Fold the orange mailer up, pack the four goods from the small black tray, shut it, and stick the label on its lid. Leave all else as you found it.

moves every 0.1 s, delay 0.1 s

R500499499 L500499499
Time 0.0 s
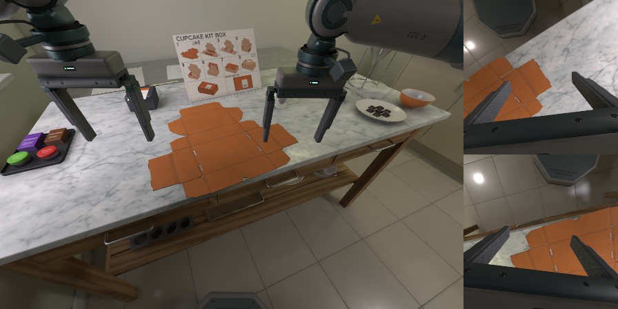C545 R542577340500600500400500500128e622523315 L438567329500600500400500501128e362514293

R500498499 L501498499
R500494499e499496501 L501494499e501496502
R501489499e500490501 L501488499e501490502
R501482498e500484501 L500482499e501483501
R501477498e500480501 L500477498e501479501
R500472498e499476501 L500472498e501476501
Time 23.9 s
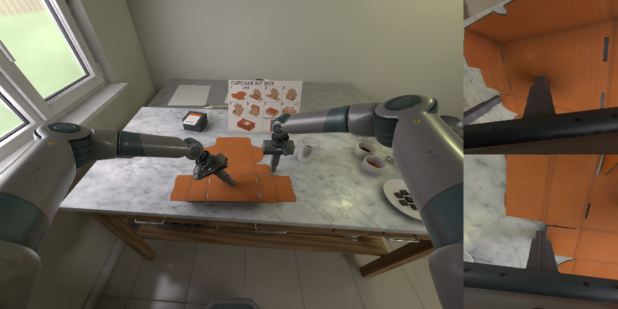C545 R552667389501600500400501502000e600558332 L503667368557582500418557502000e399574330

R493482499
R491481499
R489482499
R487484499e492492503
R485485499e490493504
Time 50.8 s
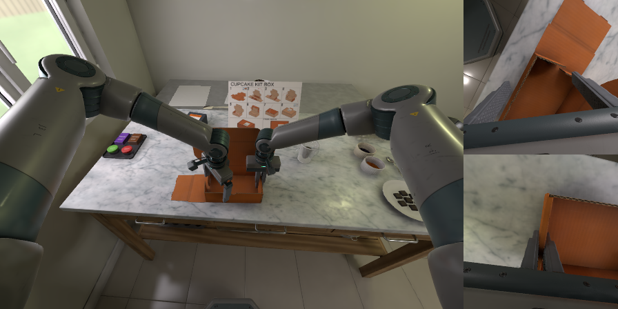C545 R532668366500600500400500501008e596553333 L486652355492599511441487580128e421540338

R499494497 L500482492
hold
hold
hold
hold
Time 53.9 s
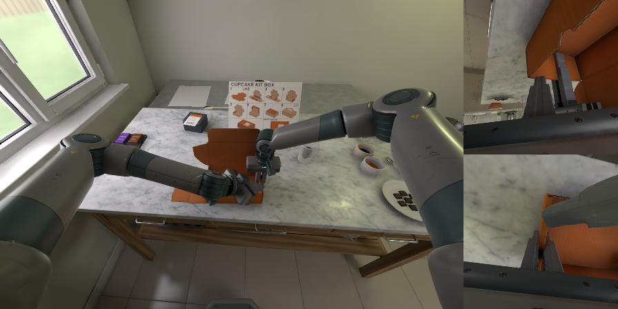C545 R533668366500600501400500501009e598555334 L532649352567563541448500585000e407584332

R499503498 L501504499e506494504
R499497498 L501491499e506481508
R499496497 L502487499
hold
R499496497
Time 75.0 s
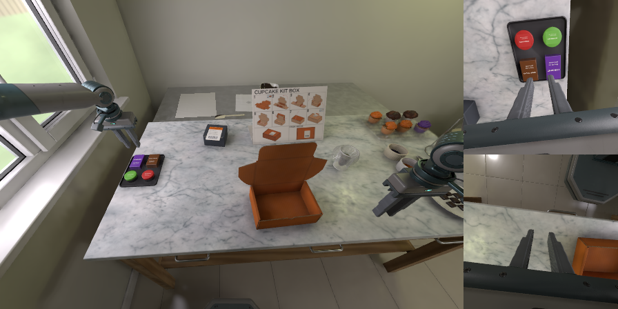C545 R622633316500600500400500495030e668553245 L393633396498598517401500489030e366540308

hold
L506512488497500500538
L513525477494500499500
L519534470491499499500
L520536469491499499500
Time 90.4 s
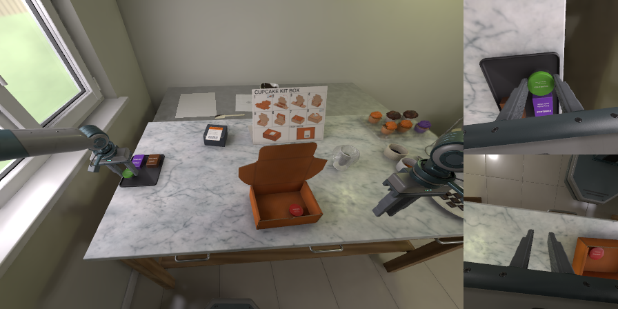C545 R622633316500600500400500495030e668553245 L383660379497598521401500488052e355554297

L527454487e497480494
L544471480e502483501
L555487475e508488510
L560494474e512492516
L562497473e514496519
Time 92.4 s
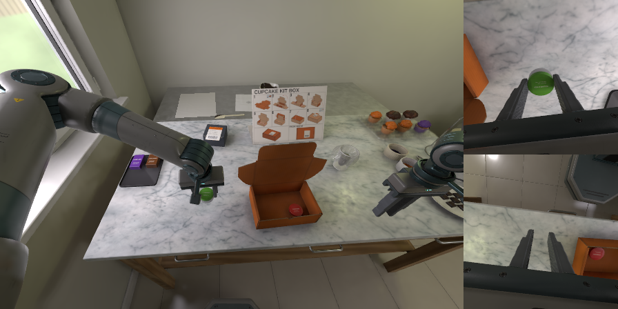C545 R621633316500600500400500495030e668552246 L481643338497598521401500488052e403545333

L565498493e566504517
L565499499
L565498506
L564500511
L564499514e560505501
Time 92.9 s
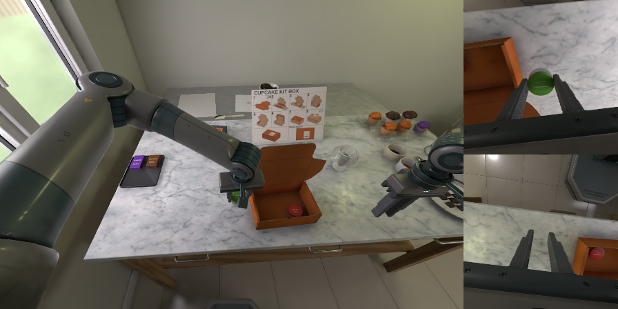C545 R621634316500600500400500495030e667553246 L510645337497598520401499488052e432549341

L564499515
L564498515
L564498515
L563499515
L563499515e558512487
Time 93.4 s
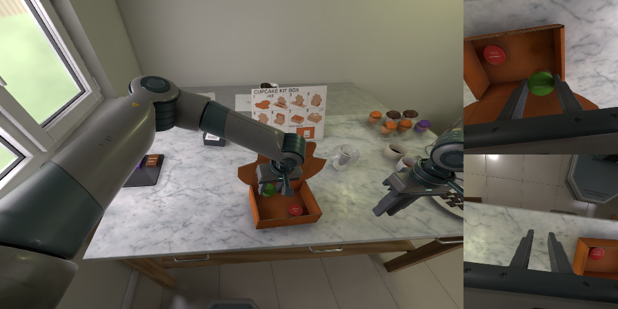C545 R621633316500600500400500495030e667553246 L539644344497598520401499488052e458551340

L563502515e560511484
L560506513
L541505508
hold
L503499501
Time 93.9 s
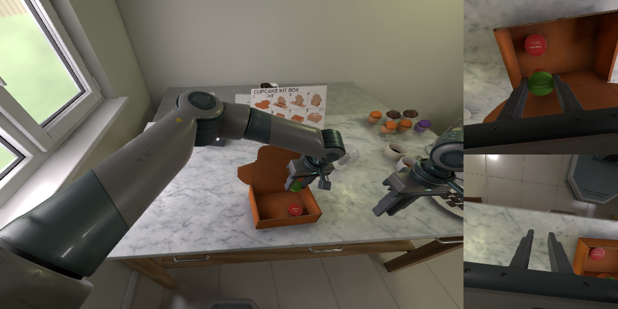C545 R621633316500600500400500495030e667553246 L563645349497598520401499488052e482556333

hold
hold
hold
hold
L499516501
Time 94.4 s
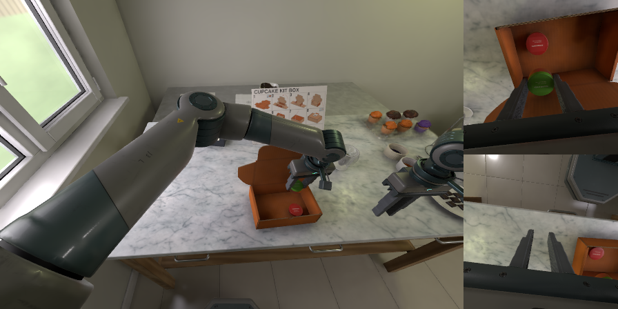C545 R621632316500600500400500495030e667552246 L564645350498598521401500488052e483556332

L498532503
L498543504
L498543504e508529494
L498536503e507523494
L499526500
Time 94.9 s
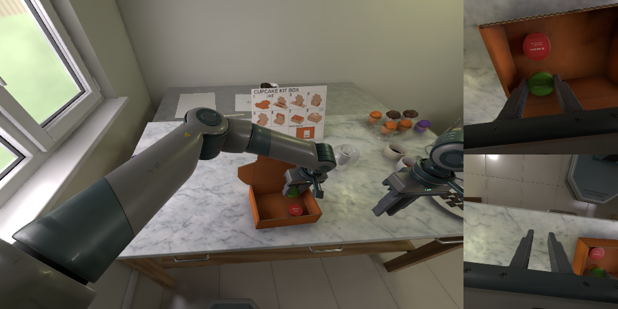C545 R621633316500600500400500495030e667553246 L564662351497598521401500488052e485567330

L499516499
L499509499
L499505499
hold
hold
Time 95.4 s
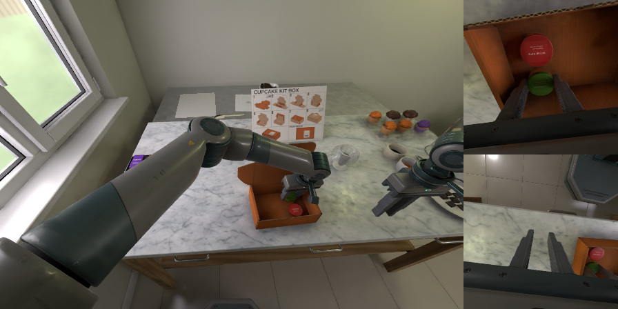C545 R621633316500600500400500495030e667553246 L564667352497598521401500488052e486571330

L499500499500500500511
hold
hold
hold
L499494498
L499475496
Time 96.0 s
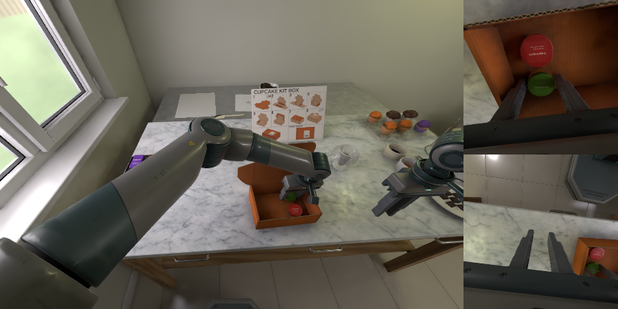C545 R621633316500600500400500495030e667553246 L564667352497598521401500488063e486571330

L498455492
L491443489500499500500e488462509
L480445487500497500500e480460511
L463461486500494500500e468468514
L447479485499491500500e457480515
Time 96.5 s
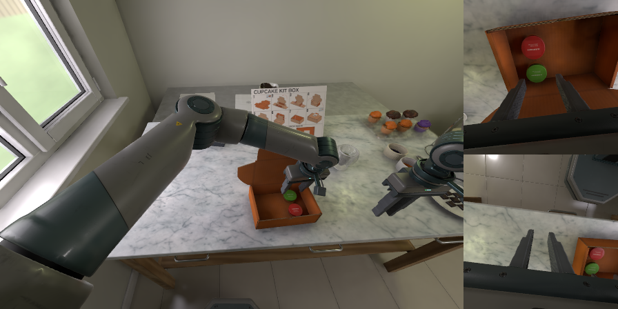C545 R621633316500600500400500495030e667553246 L560648348497598521401500486063e481559333

L437492484499489500500e450490515
L433496484499488500500e448492513
L433498484499488501500e450492510
L433498483499488501500
L433498484499489501500
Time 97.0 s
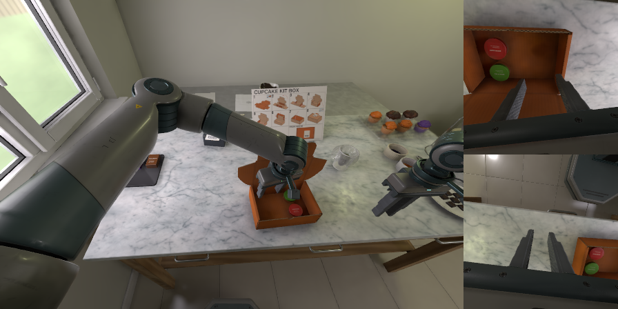C545 R621633316500600500400500495030e667553246 L533645342494598520405501470063e460552339

L432498484499489501500
L432498485499488501500e445494501
L432499487499487501500e446495498
L432499494500486501500e444496495
Re500500503 L432500502500485501500e440497492
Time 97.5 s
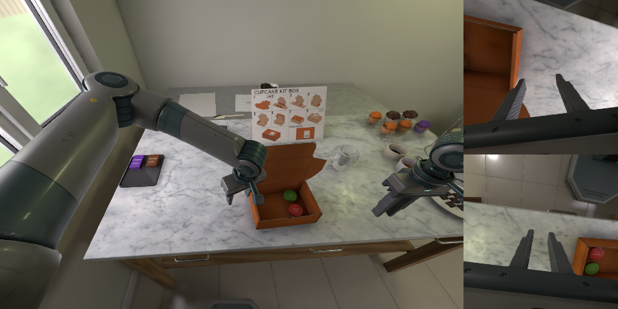C545 R621633316500600500400500495030e668553246 L501643336490598519412501452063e430548340

L435499514499484500500e439497489
L438499523499483500500e444496487
Re500500502 L441501531499483501500
L444501536500483501500
L446500539500482501500
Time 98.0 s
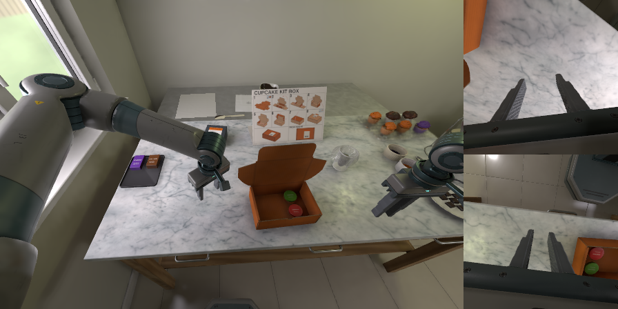C545 R621633316500600500400500495030e668552246 L477644345486598515426500433063e409548336

L447499540501482500500
L447499540501482500500e467500485
L447500539500483500500e472500486
L447500540500483500500e477499488
L447500540500482500500
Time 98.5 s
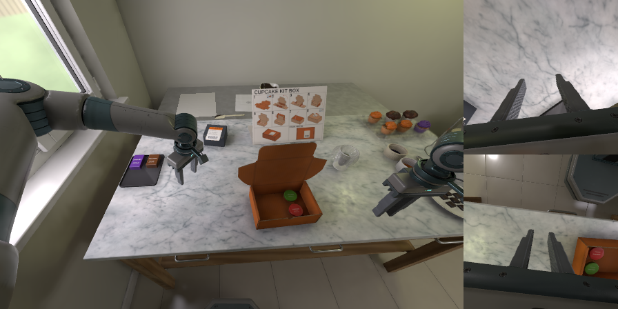C545 R621633316500600500400500495030e668553245 L454644363483598511446500416063e392547329

L447500540501482501500
L447500539501482501500
L447500540501483501500
L447500540501483500500e496506498
L448500540501483500500e500505500
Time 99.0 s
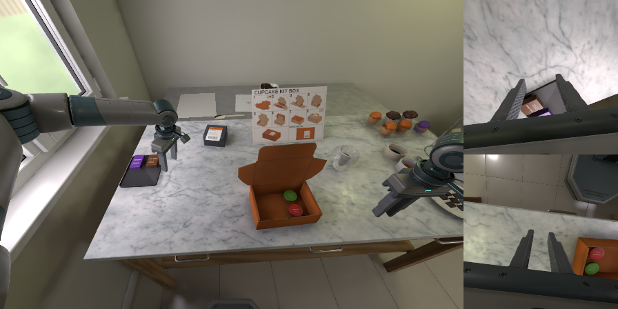C545 R622633316500600500400500495030e668553245 L429645383480598504474499403063e384550324

L448499540501483500500
L448499540501482500500
L449502538501483501500
L456515533501485501500
L466526526501489501500
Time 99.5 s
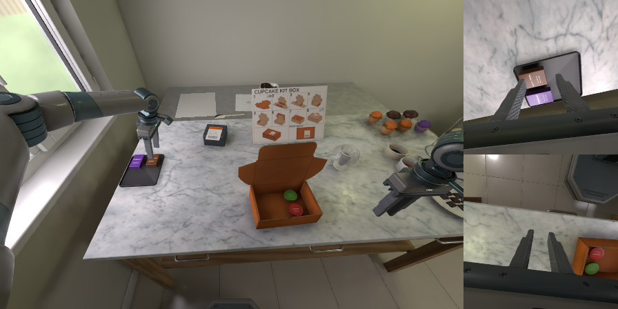C545 R622632316500600500400500495030e668553245 L409645399480598499498499400063e386553325

L480524514501493501500
L491513506
hold
hold
hold
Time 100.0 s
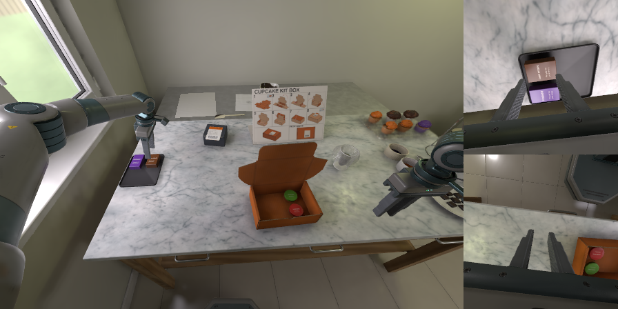C545 R622632315500600500400500495030e668553245 L402652405479598498506500400063e391560328

hold
hold
L499505498500500500526
L498511497e504505500
L497519496e506509502
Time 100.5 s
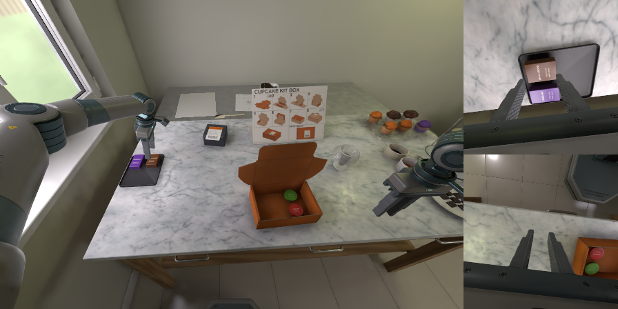C545 R622632316500600500400500495030e668553245 L402653404479598498506500400080e391560328

L498523498
L499526499
L500524499
L499520499
L499514498
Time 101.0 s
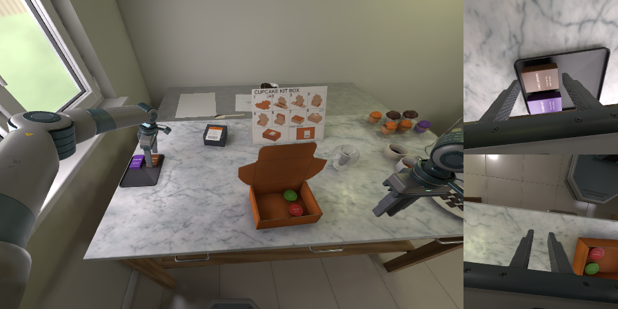C545 R622633316500600500400500495030e668553245 L401664404479598498506500400089e393566329

L499508498
hold
hold
hold
hold
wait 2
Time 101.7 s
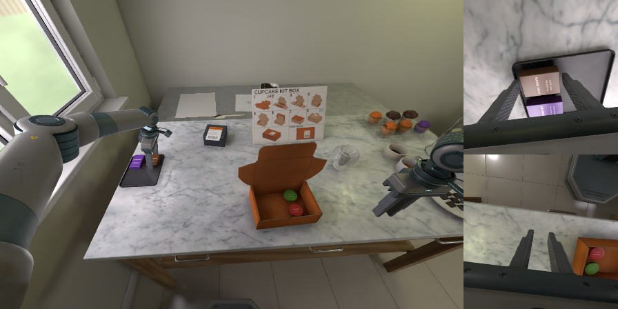C545 R622633316500600500400500495030e668553245 L401667404479598499506500400089e394568329

hold
L499500499500501499460
L499500499500501499460
L499500498500500500460
L499500498500500500490
L499491498500500500490
L499475498500500500490
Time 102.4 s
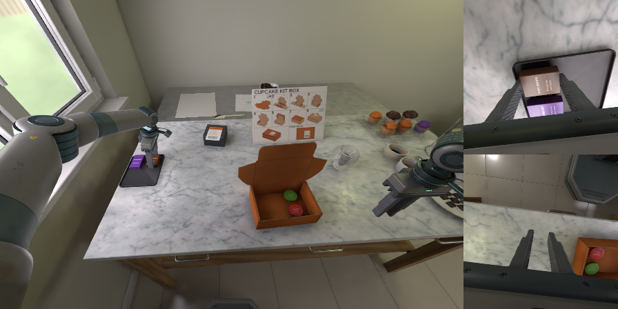C545 R622633316500600500400500495030e668553245 L401667404479598499506500400074e394568329

L501456497500501500500
L505443494500502500500e488466496
L515447485500505500500e485464494
L529462473499510500500
L541480462499515500500
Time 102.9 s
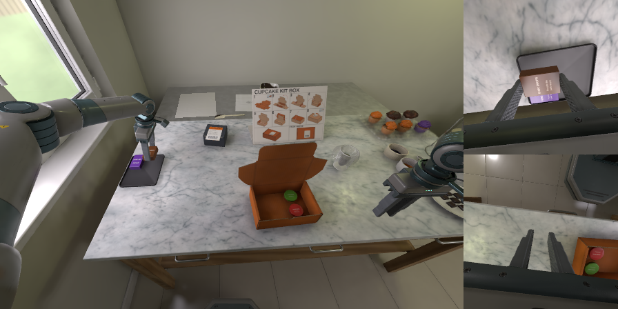C545 R622633315500600500400500495030e668553245 L403650402479598500503501400074e388556326

L548491457499518500500
L550496455499518499500e494490496
L551499455499518499500e499492499
L551499455499519499500e502493501
L552499454499519500500e508496505
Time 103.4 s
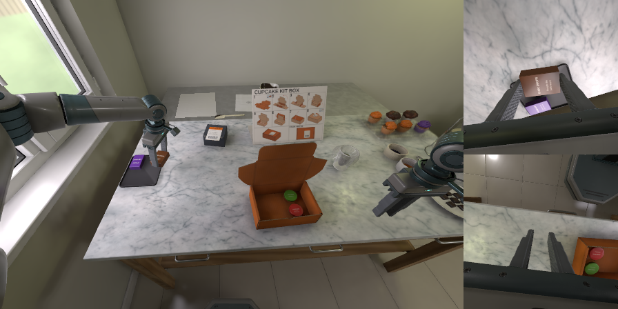C545 R622633316500600500400500495030e668553245 L426645383479598506475501403074e382549323

L552499454499519500500e511498507
L551499455499518500500e514499509
L551499455499518499500e519497511
L551499455499518499500
L551499455499519499500
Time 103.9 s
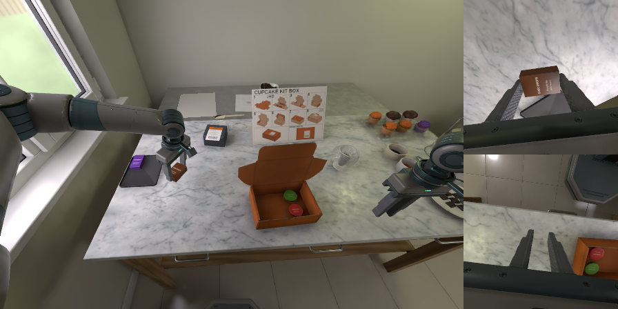C545 R622633316500600500400500495030e668553245 L446644366481598511451500413074e386547325

L551498455499519500500
L551499455499519500500
L551499455500518500500e538502518
L550499456500518499500e542500517
L551498456500518499500
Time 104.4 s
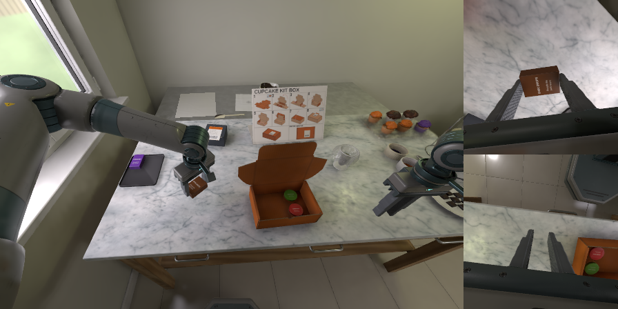C545 R621632316500600500400500495030e668553245 L469643346485598515428500431074e400547332

L553499459499519500500
L557498463499519500500
L560499471499518500500e563503513
L563499480500518499500e565501509
L565499489500517499500
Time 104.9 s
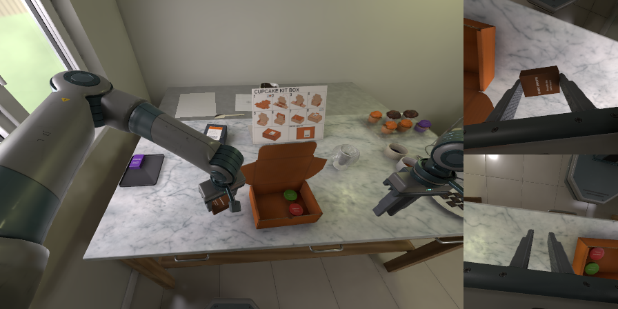C545 R621632316500600500400500495030e668553246 L494643329490598518411500454074e424548340

L567499496500516499500
L567499501500515499500
L567499503500515499500
L566501504500514499500e555505494
L566504505501512499500
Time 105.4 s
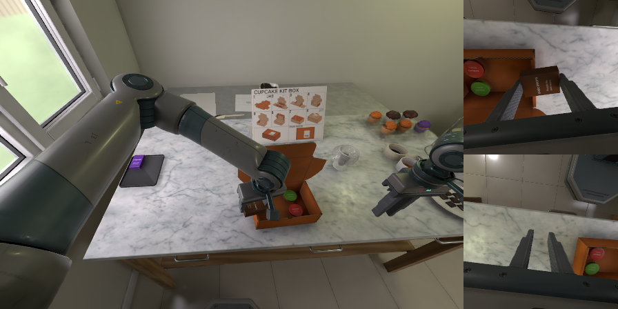C545 R621633316500600500400500495030e667553246 L523644328494598520403499477074e451550340

L553505504501508499500
L531503502
L511501501
hold
hold
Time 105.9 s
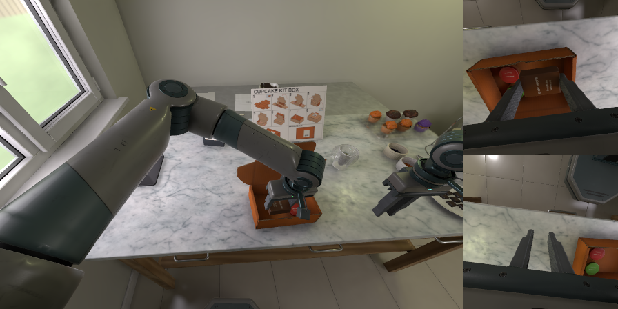C545 R621632316500600500400500495030e667552246 L543645329497598521401500488074e467552338

hold
hold
L500515500
L499531503
L498543504e505529498
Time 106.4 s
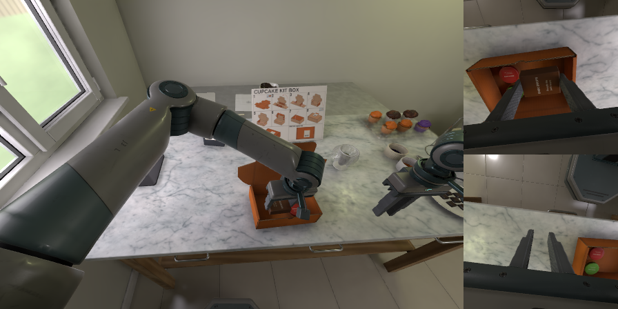C545 R621632316500600500400500495030e667553246 L543647330497598521401500488074e468553338

L498543505e505529497
L498535503e505524497
L498527500e502519498
L499517499
L499510499
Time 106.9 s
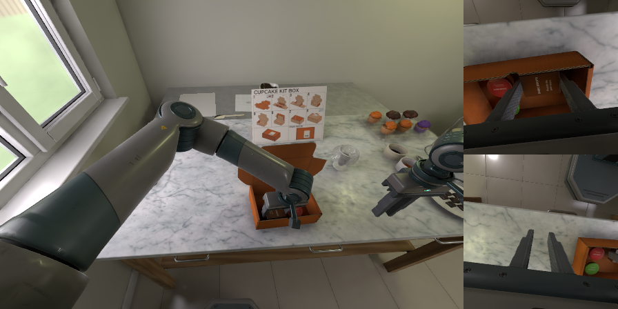C545 R621633316500600500400500495030e667553246 L543664331497598520401500488074e469565337

hold
hold
hold
L499500499500500500511
hold
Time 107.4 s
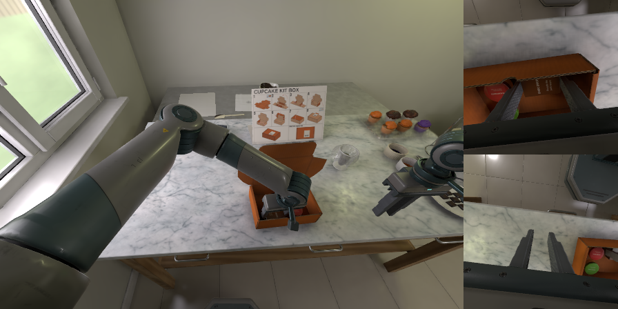C545 R621632316500600500400500495030e667553246 L543667332498598521401500488074e469566337

hold
hold
L499487497
L499466494
L498447492e497466503
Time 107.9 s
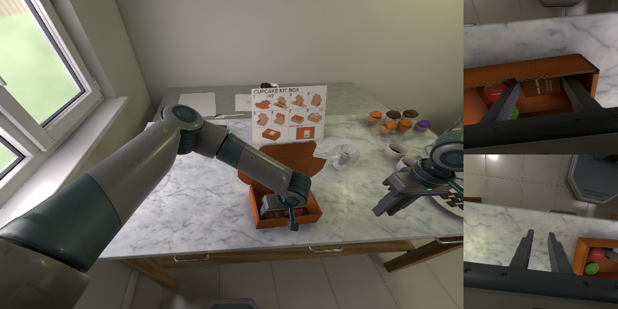C545 R621632316500600500400500495030e667553246 L543666331498598521401500488085e469566337

Re500497502 L494438491500499500500e494458503
L481445492500497500500
L462460492500494500500
L446475494500491501500
L436484495500489501500e451484506
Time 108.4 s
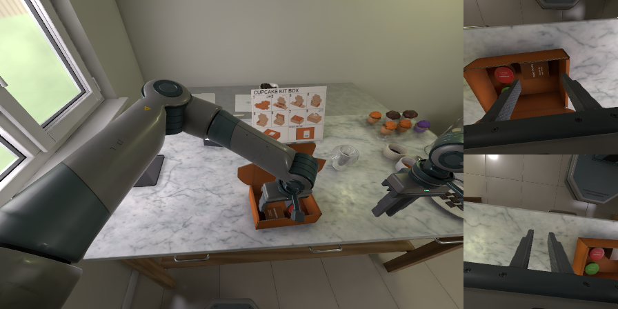C545 R621633316500600500400500495030e667553246 L538644328498598521401501485085e462551339

L433489495499489501500
L433490495499488500500
L433491496499488500500
L433492499500487501500e442492496
L433494503500486501500e440492493
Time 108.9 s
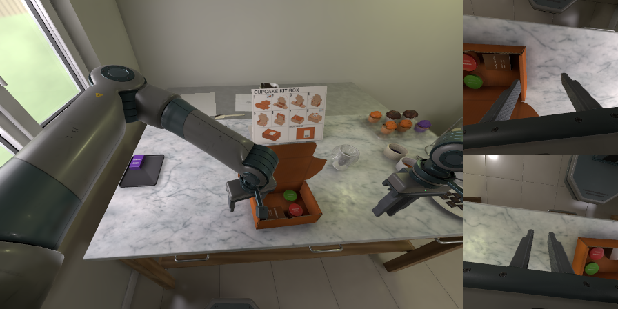C545 R621633316500600500400500495030e667553246 L510638327494598520405501468085e438545341

L433495508500485501500e439493489
L434496513499483501500e436495486
L435498517499482501500e438496483
L437499521500481501500
L438500523500481500500
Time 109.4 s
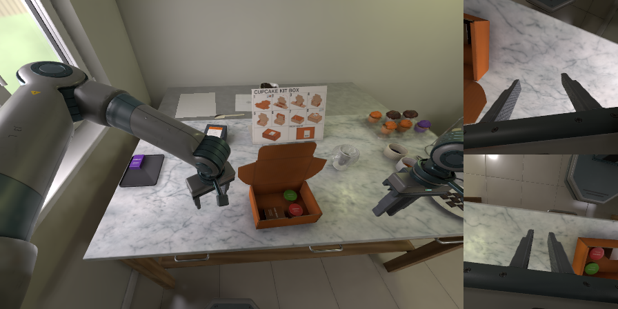C545 R621633316500600500400500495030e668553246 L481636331489598517415500447085e410542336

L439500525500481500500
L440500527500481500500
L441500530501481501500e458499475
L443500532501482501500
L445500535500483501500
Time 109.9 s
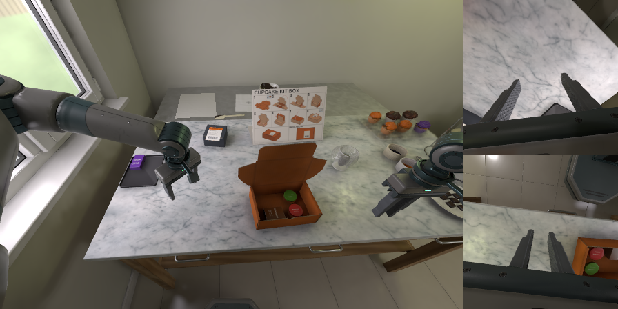C545 R621633316500600500400500495030e668553246 L455637343485598513434500425085e385543324

L446500537500484500500
L447500540500485500500
L449500540501485500500e484501487
L450500541501485501500
L450499541501485501500
